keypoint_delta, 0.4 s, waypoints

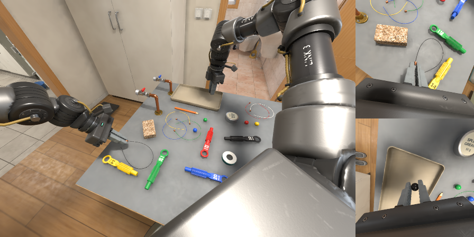R 188 412 608, -1 100 -1, 20 -1 -98, 18. L -219 434 294, 57 82 5, 10 -1 -100, 5. Base. Head -31 46. Camera 487, 0 72 69, 100 0 0

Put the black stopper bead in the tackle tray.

R505551505505501484497501521 L498534512499500506499500497 B500500500
